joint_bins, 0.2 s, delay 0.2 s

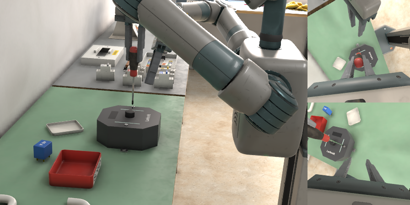R joints -40 102 58 139 -72 70 50, 419 -298 980, 22 34 -91, 18 -93 -31, 58. L joints 125 -6 -92 82 -55 89 -19, 463 -178 1096, 0 0 -100, -96 29 0, 28. Torso joints 590. Base. Camera 277 1380 1512, 7 -94 -34, -99 -9 5

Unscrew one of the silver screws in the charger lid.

128 128 128 128 128 128 128 116 119 128 140 129 118 137 49 0 128 128 128 128
